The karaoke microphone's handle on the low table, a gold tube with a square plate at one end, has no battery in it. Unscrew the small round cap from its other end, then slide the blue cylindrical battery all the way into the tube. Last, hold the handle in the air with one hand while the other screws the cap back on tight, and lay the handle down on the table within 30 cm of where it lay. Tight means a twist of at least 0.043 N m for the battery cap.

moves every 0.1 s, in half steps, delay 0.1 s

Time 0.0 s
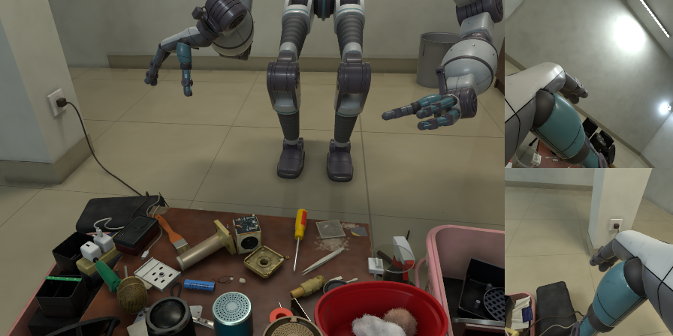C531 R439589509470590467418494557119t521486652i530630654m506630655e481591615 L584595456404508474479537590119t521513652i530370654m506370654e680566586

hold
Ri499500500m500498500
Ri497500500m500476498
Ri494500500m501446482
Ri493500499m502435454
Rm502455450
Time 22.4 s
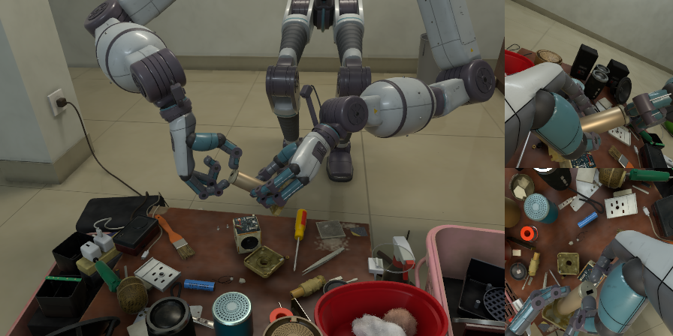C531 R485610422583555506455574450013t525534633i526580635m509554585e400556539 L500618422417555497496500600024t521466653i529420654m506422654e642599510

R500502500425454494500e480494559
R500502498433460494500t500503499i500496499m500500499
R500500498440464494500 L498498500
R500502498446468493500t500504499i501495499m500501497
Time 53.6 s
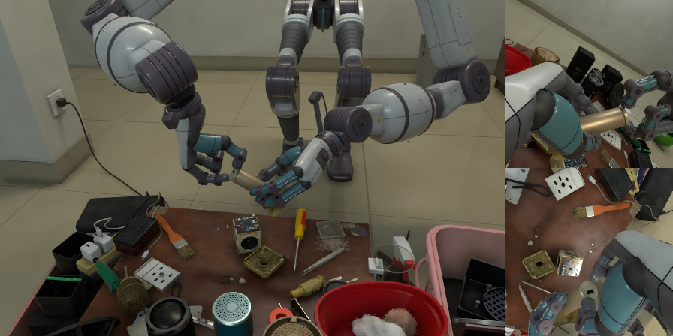C531 R486608423579561504441575529018t524532633i526583635m508556578e407551514 L500618422410544497497500600024t521466653i530420654m505423654e642601515

R500502500474478498500t500497500i499504500m500499506
R498502500449460498500m500500507e468492548
R498504500427444497500m500500507 L500500500
R496504501413432495500m500500507
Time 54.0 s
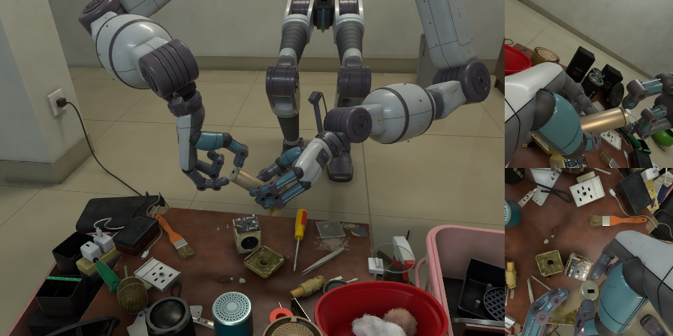C531 R486609422579561505439579498022t524529633i525587635m508556584e404550518 L500618422410544497497500600024t521466653i530420654m505423654e642601515

R496504499407428494500m500499506e456494598
R496502499411432495500m500499505
R496500499421442495500
R498500500430450493500e479490553
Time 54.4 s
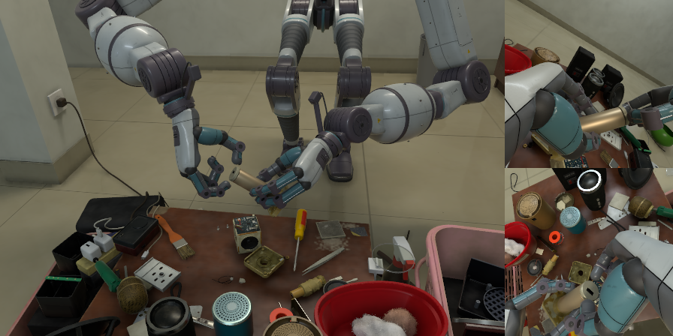C531 R486609422577563507464553423022t524529633i525587635m508554592e395549538 L500618422410544497497500600024t521466653i530420654m505423654e642601515

R499502498440456494500 L500500500
R497502497450462494500
R499500498456468496500
R499500498458470496500
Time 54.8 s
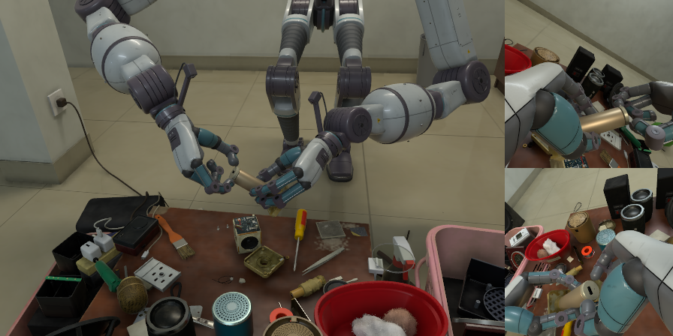C531 R486609422577563506488525404022t524529633i525587635m508554593e393548543 L500618422410544497497500600024t521466653i530420654m505423654e642601515

R500500498460470496500
R501502496460468495500e535570527 Lt505465487
R501500496458468494500e556600532
R500502498456466494500e573614532
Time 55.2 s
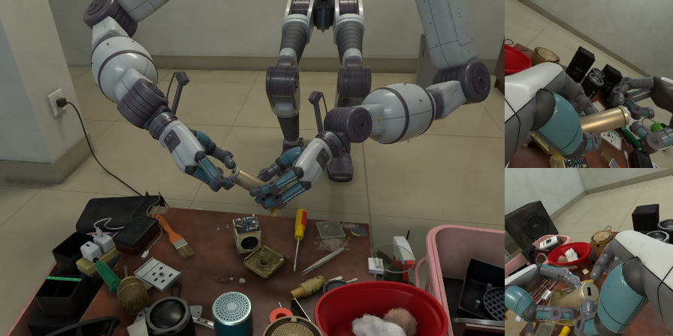C531 R486609421577564505510496401022t524529633i525587635m508554593e396554546 L500618422410544497497500600024t522466653i530420654m505423654e642601515

R500500498456466496500e582610520
R502500499452462495500
R502500499444456495500
R502498499437450495500
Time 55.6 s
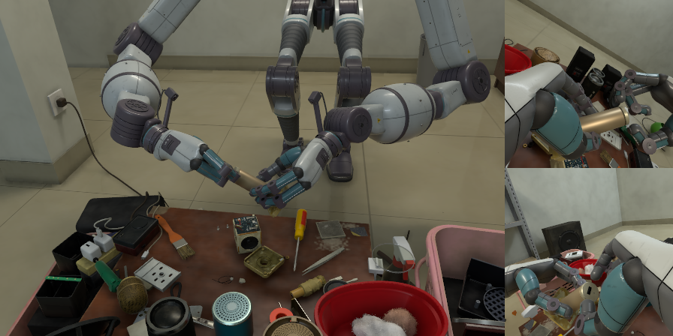C531 R486609421577563503537460416022t524529633i525587635m508554593e414579549 L500618422411545497497500600024t522466653i530420654m505423654e642601515

R502498499441452496500
R502498499451458497500
R502498499470472497500
R502500500488486499500
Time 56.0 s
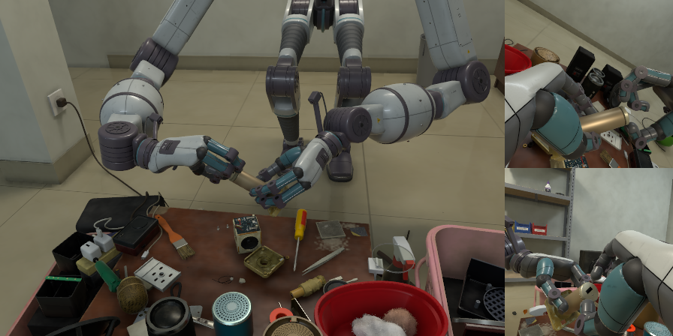C531 R486609420578563502554436445022t524529633i525587635m508554593e423585542 L500618422411545497497500600024t522466653i530420654m505423654e642601515

hold
R500500500500498500500
L500500500
hold
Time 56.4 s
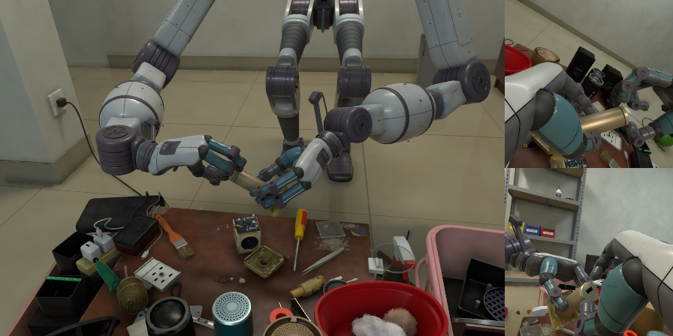C531 R486609420578563503555434449022t524529633i525587635m508554593e425585539 L500618422410544497497500600024t522466653i530420654m505423654e642601515

hold
R499500496502502499500
R497502495503504497500t500503500i500497500
R499502496t500505500i501495500
Ri501495500
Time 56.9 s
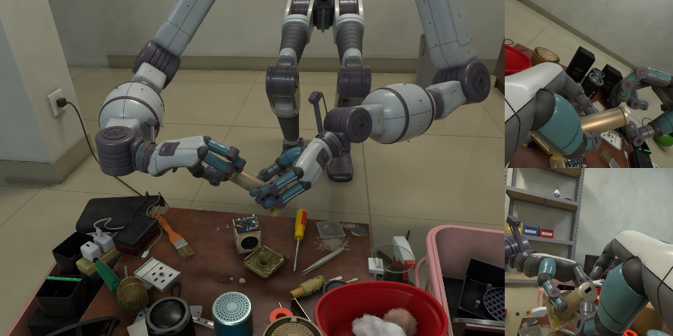C531 R486609420579562503554434448021t524529633i525587635m508554593e426585539 L500618422410544497497500600024t522466653i530420654m505423654e642601515

Rt500503500i501495500
Rt500497500i500495500
Ri500495500
Ri501495500
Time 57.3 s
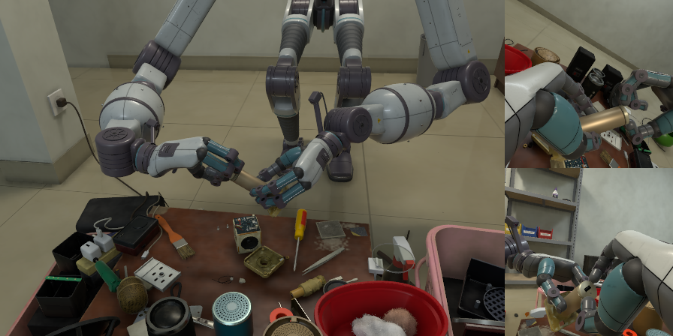C531 R486609420579561503554434447015t524532633i526580635m508554593e426586539 L500618422410544497497500600024t522466653i530420654m505423654e642601515

Rt500501500i500499500
Rt500504499i500499499m500500498
Rm500500496
R500500500506506499500t500504499i501496498
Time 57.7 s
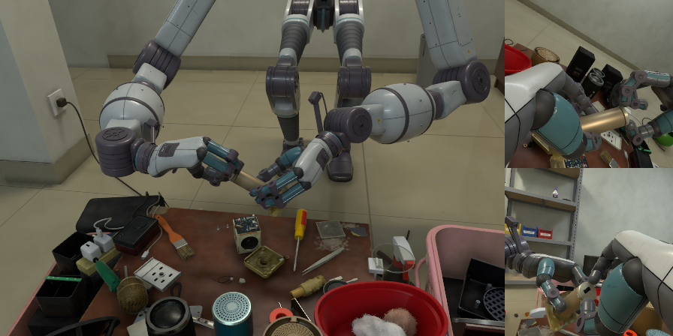C531 R486609419579561503554434447015t524531633i526578635m509554592e426586539 L500618422410544497497500600024t522466653i530420654m505423654e642601515

R500502502525518500500m500500496
R500502502543532502500m500500497
R500502502555542503500t500503499i501494498m500500497e445470557
R500502502561548502500m500500497
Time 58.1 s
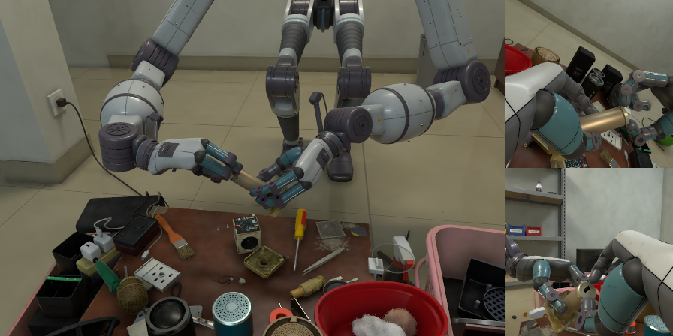C531 R486609420579561504547444432013t525533634i526578635m509554587e423584544 L500618422410544497497500600024t522466653i530420654m505423654e642601515

R500502502559548502500
R501502502551544502500t500504498i501493497m500500497e425424523 Li499522492m501515492
R501502502545538503500
R499502504543536502500t500505497i501492496m500501497
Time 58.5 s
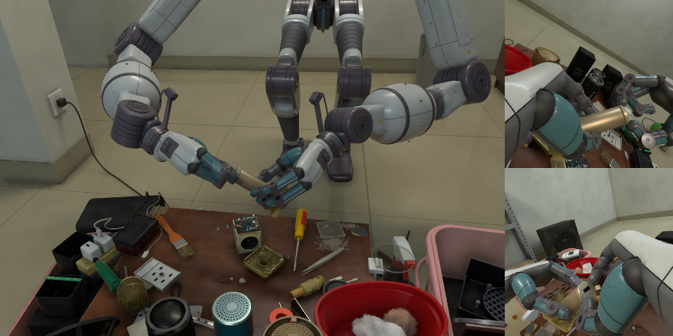C531 R486609420579561504522478405013t525533634i526578636m509555584e409573551 L500618422410544497497500600024t522466653i530420654m505423654e642601515

R501502502543536502500
R501500502542534504500i501492497m500501497
R501500502542534504500e466440478
R501500502540532504500
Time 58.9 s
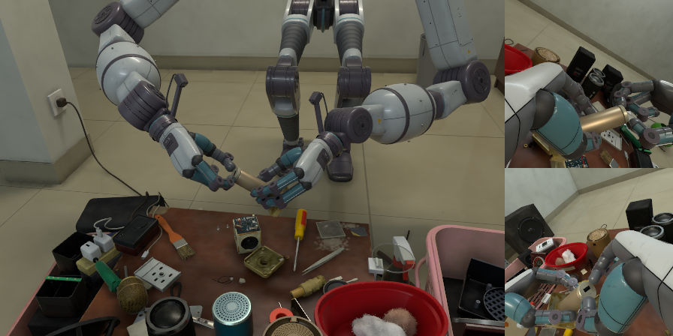C531 R485609420579561504499508400013t525534634i526579636m509556580e398559549 L500618422410544497497500600024t522466653i529420654m505423653e642601515

R501500502540532504500
R503502503549538503500e498488475
R501500502561546504500
R502498500569552504500
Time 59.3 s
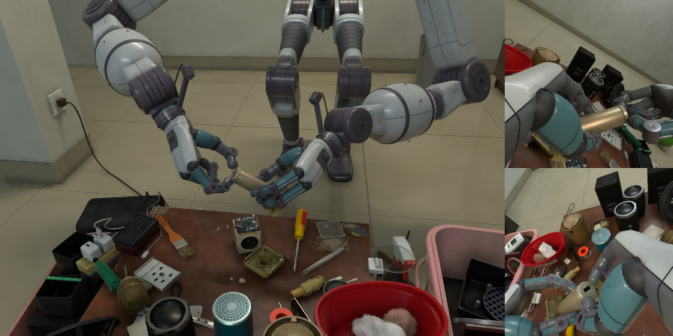C531 R485610421579561503476536410013t525534634i526579636m509556579e396553545 L500618422410544497497500600023t522466653i529420654m505424653e642601515

R504498501579560505500
R504498501587566506500e534504411
R506498501593570506500 Lt502465488
R506496501593568506500
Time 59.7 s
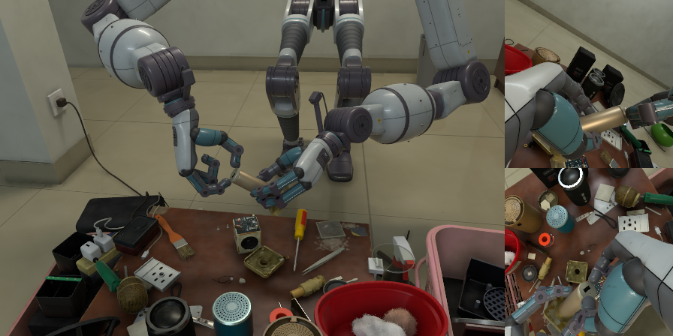C531 R485609422580560502444575466013t524534634i526579636m509556579e402554529 L500618422410544497496500600023t523466653i529420654m505424653e642601515

R506496501581556505500e547502406
R504496499563542505500
R504498499536524505500
R504500499516508502500 L498500501
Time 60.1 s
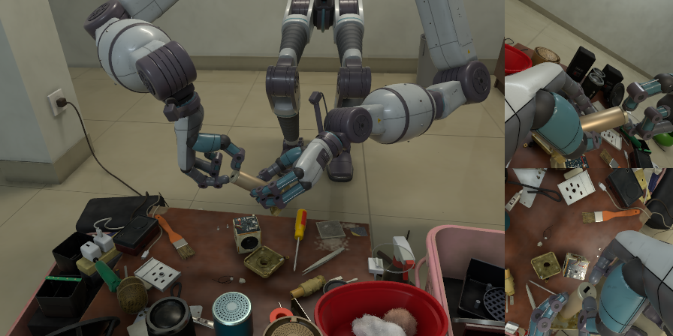C531 R486609422580561501441577523013t522534634i526579636m509556579e408554517 L500618422410544497497500600023t523465653i529420654m505424653e642601515

hold
hold
hold
Rt502502499i501495498 L498498501
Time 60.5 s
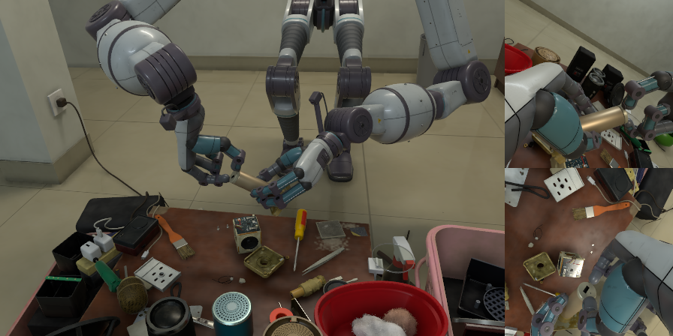C531 R486609422579561503441575530013t522534634i526579636m509556579e409554515 L500618422410544497497500600023t523465653i529420654m505424653e642601515

Rt500501500i500499500
Rt500499500i500501500 Lt501466487m501513494
hold
Rt500498500i500501500
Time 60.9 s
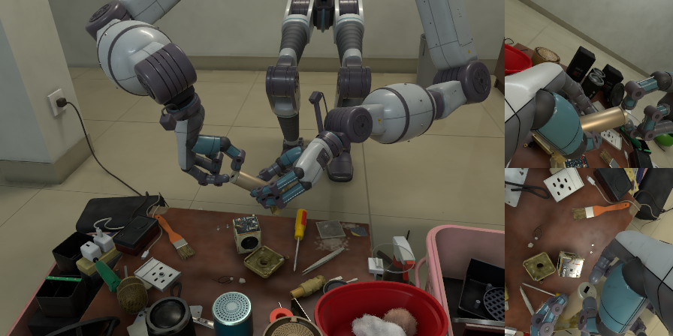C531 R486609422579561503441575531014t522534634i526580636m509556579e409554515 L500618422410544497497500600023t522465653i529420654m506424653e642601515

Rt500498500i500502500
Rt500496500i499505500
Rt500497500i499505500
Rt500499500i499504500
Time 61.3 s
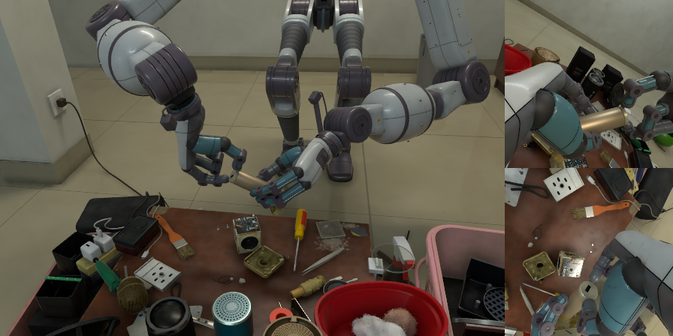C531 R486609422579561503441575531019t522530633i525583636m509556579e409554515 L500618422410544497497500600023t522465653i529420654m506424653e642601515

Rt501501500i500502500m500499503
R492494498t501498500i499503500m500499508
R476480498t501494500i499506500m500498509
R453466499t501493501i499507501m500500508 L494500499501498496500t501465488i500523492m501512495
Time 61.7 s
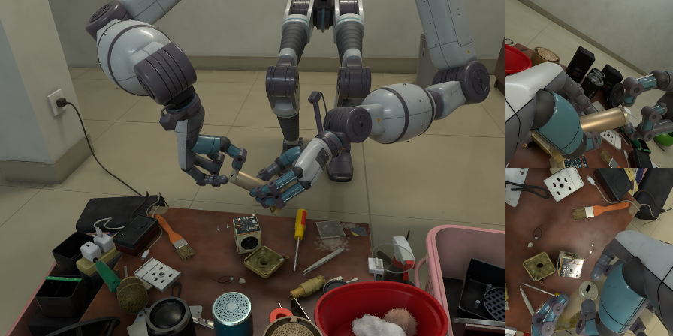C531 R485608422579561503441575531022t523529633i525588636m509554585e409554515 L500618422410544497497500600023t522465653i529420654m506424653e642601515

R430452502496496501500m500500506 L482500496506494491500
R412454506485488501500 L465500492510490484500e450510484
R404468514471478499500m500500502 L449500488516486477500e422514473
R406490523461470499500 L436502483520480468500e393516466
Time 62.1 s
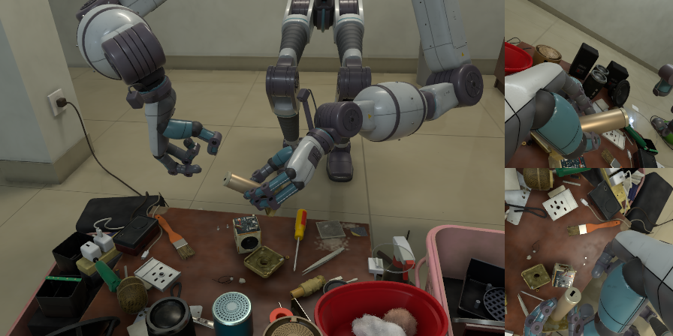C531 R471599422579562503439576522031t524523634i524593637m509554592e403549519 L495618420414551495492496600023t520466653i530421654m506424653e637603514

R410500526455466497500 L425502480523476462500e364514457
R416506525455464497500 L419502478526476459500e346502449
R418506525455466497500 L417502478526474459500e337488444
R418506525455466497500 L419510478527474457500e335474444
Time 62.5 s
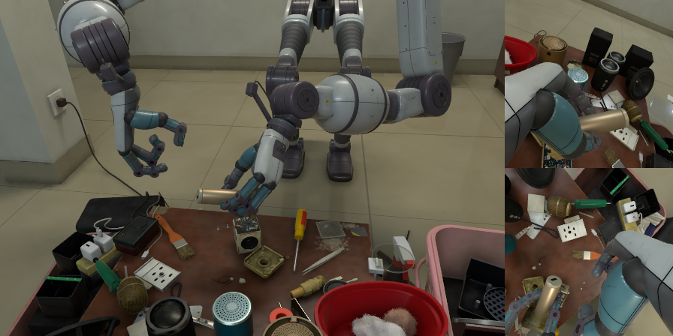C531 R453599427578562504439578484031t524523634i524594637m509554592e392542537 L482620416430571494474483595023t520466653i530421654m506424653e613605506

R418506525453466497500 L422524481525474457500e341462441
R418508525453466497500 L435548487524478459500e378448427
R420508526453468497500 L458582494521480464500t504464487e425442420
R424506525458470496500 L486600497517484473500e463448430
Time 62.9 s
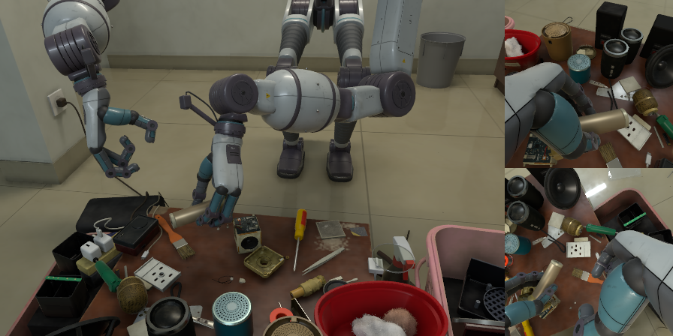C531 R435600433578562504451566443031t524523634i524594637m509554592e384533559 L468631413455589499451477584023t520466653i530421654m506424653e580595489

R435506521464474497500 L502596500511488482500e484468457
R449506515474480498500 L508572502507494489500e495478470
R465504510482488500500 L505550505504496493500e499484477
R480502506488494499500 L504530501503498497500
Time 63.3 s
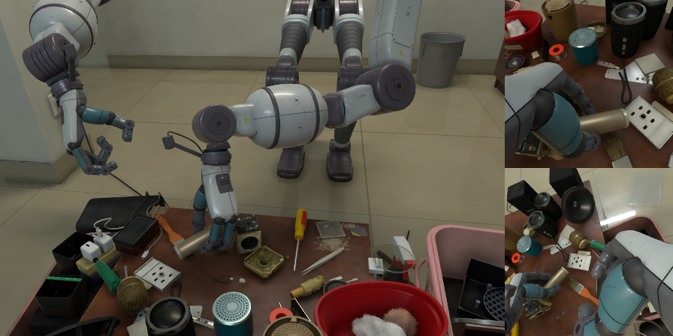C531 R424601436578562504461554425031t524523634i524594637m509554592e383530566 L468646413463593501444477580023t520466653i530421654m506424653e578590483

R491500504
hold
R500500500 Lt505464487
L500500502
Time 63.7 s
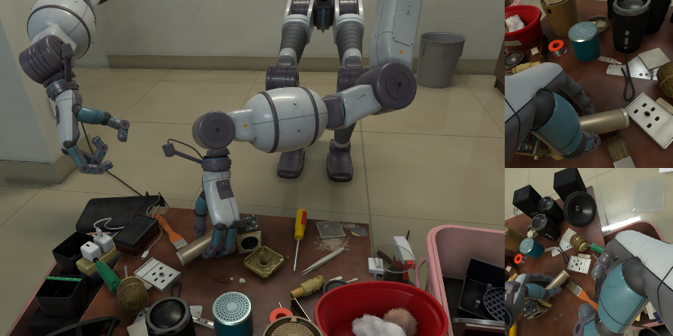C531 R423601436578562503463551422031t524523634i524594637m509554592e382529568 L469649413464593502443477579023t520466653i530421654m506424653e578589481

hold
hold
L500504500500498502500
L500512500498496501500
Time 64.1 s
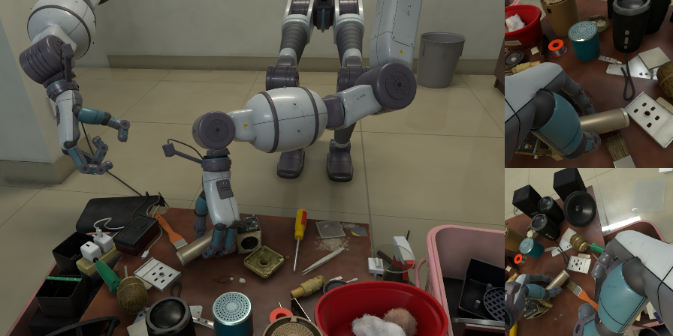C531 R423601436578562503463551422031t524523634i524594637m509554592e382529568 L469649413464593502443477579023t521466653i530421654m506424653e578589482

L500518500497496503500
L500518500495496503500
L500514498497496503500
L500510500497496503500
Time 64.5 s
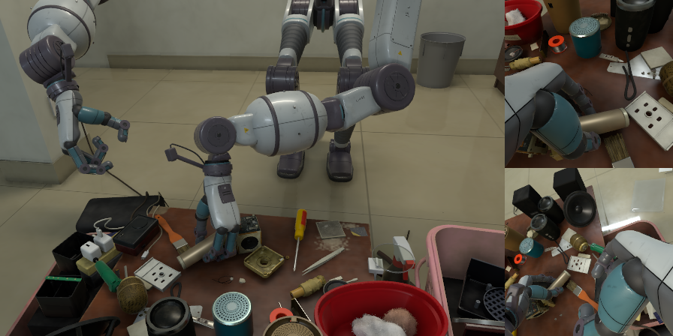C531 R423601436578562503463551422031t524523634i524594637m509554592e382529568 L468653413462592498441477578023t521466653i530421654m506424653e578591484

L500506500
hold
L500504500500498500500t506464487m500512495
hold
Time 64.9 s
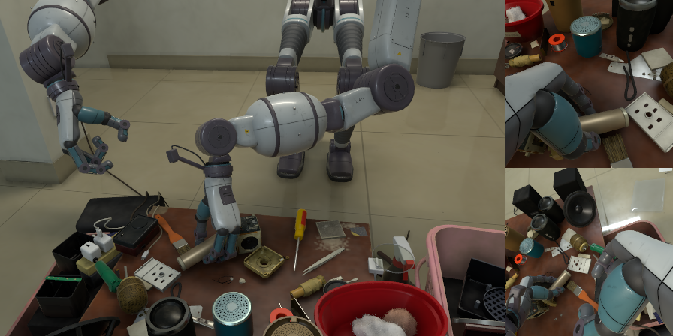C531 R423601436578562503463551422031t524523634i524594637m509554592e382529568 L468653413461592497441477577023t521466653i530421654m506424653e578591484

hold
L500500500
hold
hold
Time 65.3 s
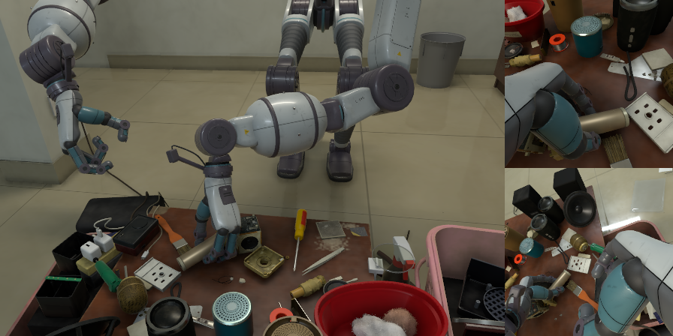C531 R423601436578562503463551422031t524523634i524594637m509554592e382529568 L468653413461592497440477577023t521466653i530421654m506424653e578591484

hold
Lt505469490i499519493m501510496
Lt502487497i499508498m500504499
Lt500501500i501500500m499500500
Li500499500m500499500
Li500499500
Lt500499500i500499500m500499500
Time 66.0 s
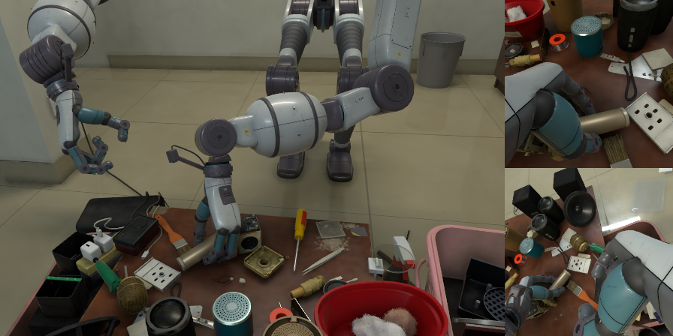C531 R423601436578562503463551422031t524523634i524594637m509554592e382529568 L468653413461592497440477577027t521469654i530419654m506423654e578591484

Lt500501500i500498500m500497500
Lt500505499i500494500m500491500
Lt500506499i500492500m500487500
Lt500504500i500495500m500487501
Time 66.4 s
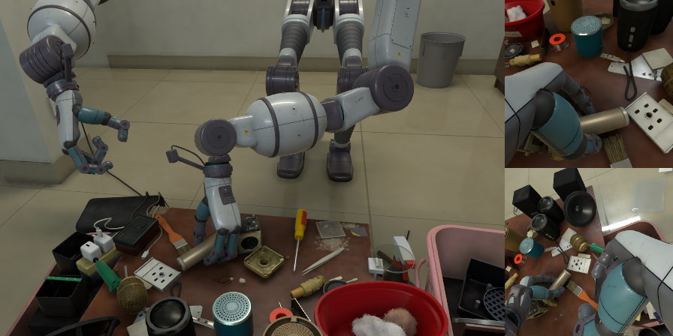C531 R423601436578562503463551422031t524523634i524594637m509554592e382529568 L468653413461592497440477577035t521472653i530415654m506418653e578591484

Lt501500500i500499500m500490502
L506492499t500502500i500497500m500488502
L514476501t500504500i500495500m500486502
L524452502m500488501
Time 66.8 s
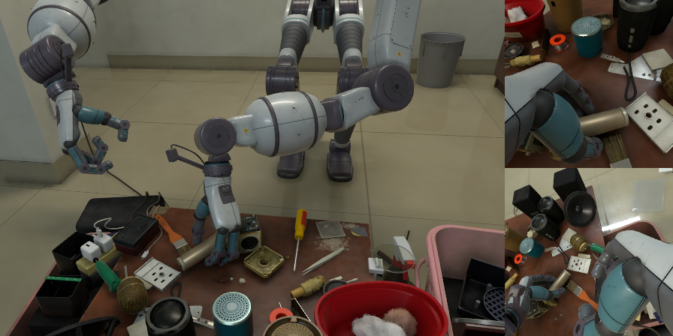C531 R423601436578562503463551422031t524523634i524594637m509554592e382529568 L469652413461592497440477577044t521474653i530411654m506408654e578591484

L531430501500502502500m500501500e541498485
L539412499497504505500m500506500e556498481
L542404496494506509500m500507500e568498481
L540412495493508513500e567498487
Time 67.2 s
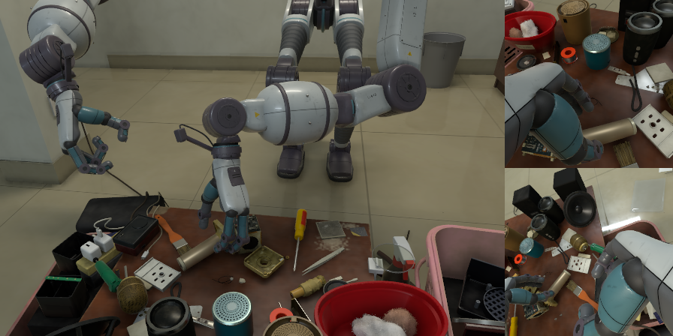C531 R423601436578562503463551422031t524523634i524594637m509554592e382529568 L476637413459591496442477578053t521478653i530406654m506403655e590592481

L532426493493508513500e558496491
L524448495494506509500
L515464495497506505500
L509482498499504504500
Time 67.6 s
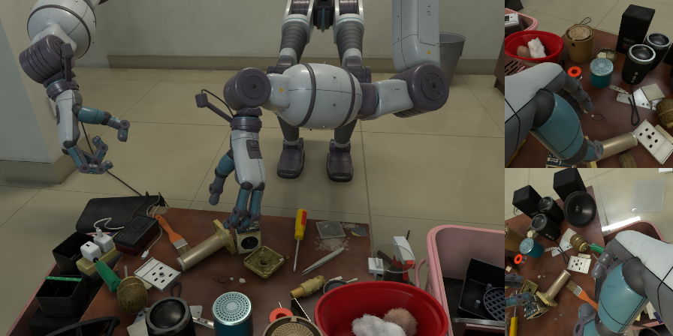C531 R423601436578562503463551422031t524523634i524594637m509554592e382529568 L481623412452588493447478582052t521478653i530406654m506406655e599591480

hold
hold
L500498500
hold
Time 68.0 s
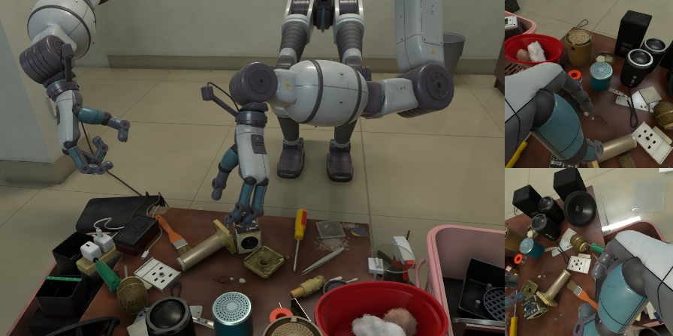C531 R423601436578562503463551422031t524523634i524594637m509554592e382529568 L482621412451587494448477583052t521478653i530406654m506406655e600591480

hold
hold
hold
hold
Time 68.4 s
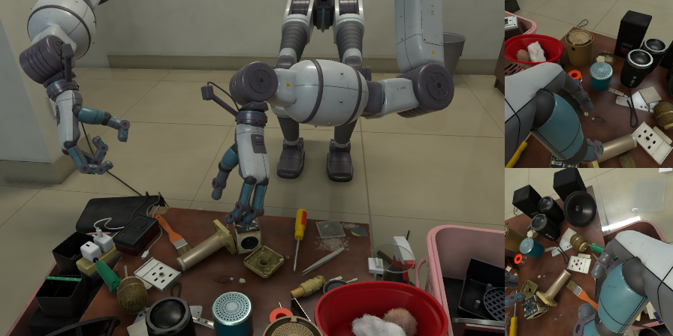C531 R423601436578562503463551422031t524523634i524594637m509554592e382529568 L482621412451587494448477583052t521478653i530406654m506406655e600591480

hold
hold
hold
hold
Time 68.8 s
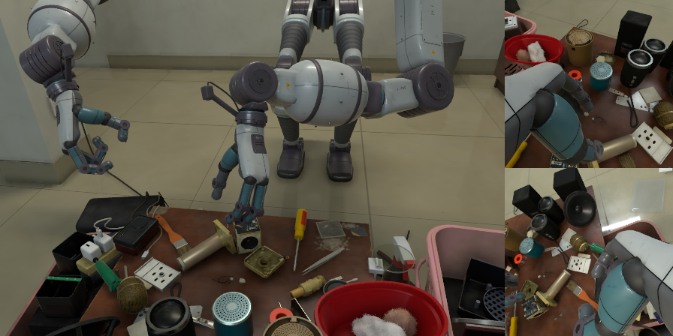C531 R423601436578562503463551422031t524523634i524594637m509554592e382529568 L482621412451587494448477583052t521478653i530406654m506406655e600591480

done
